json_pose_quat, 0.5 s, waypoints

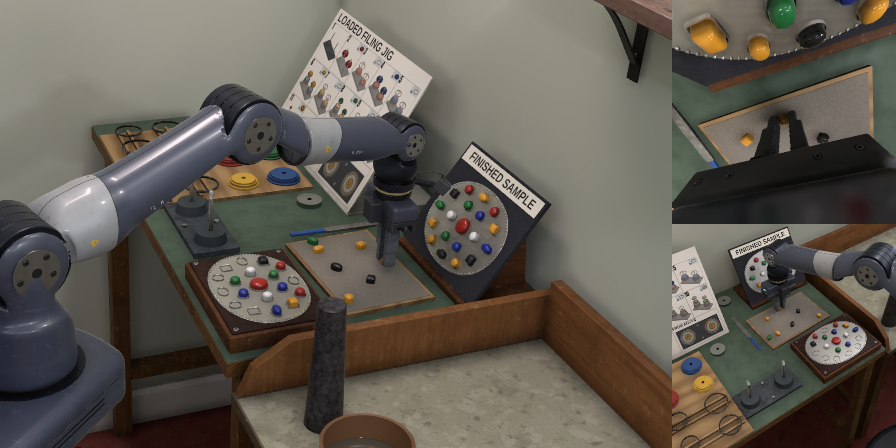R 665 -300 26, 0 1 -100, -69 -72 0, 15. Camera -943 -818 972, 83 32 -47, 39 -92 7
{"arm": {"position": [0.665, -0.300, 0.026], "rotation": [0.002, -0.928, 0.373, 0.002], "gripper": 0.015}}

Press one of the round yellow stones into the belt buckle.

{"arm": {"position": [0.664, -0.299, 0.042], "gripper": 0.000}}
